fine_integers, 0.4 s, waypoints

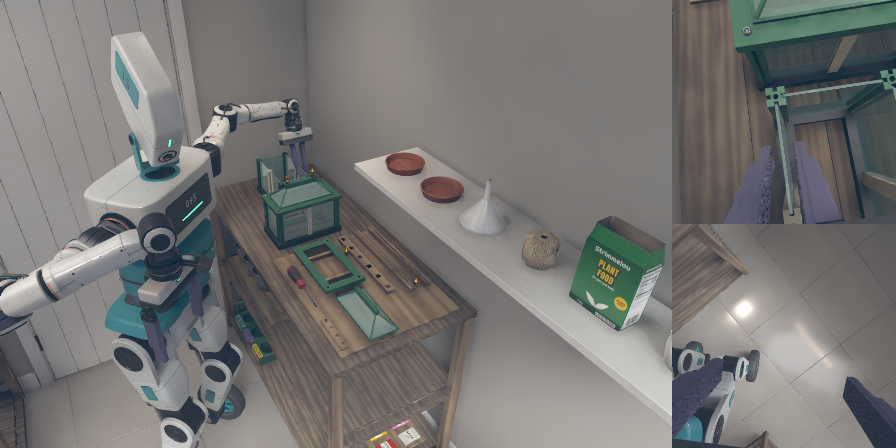R 320 -349 342, 0 0 -100, 0 -100 0, 128. L 158 742 144, 25 -23 -94, -68 -73 0, 22. Base. Camera 888 -999 1159, -26 79 -56, 95 32 0
32038,-34885,34210,31409,-4,7,12800,15796,74234,14437,27715,-10835,4805,2207,0,0,0

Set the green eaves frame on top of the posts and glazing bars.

32033,-34890,34205,31412,-3,7,12800,16503,72591,19534,27805,-10849,4447,5108,-3,-1,0
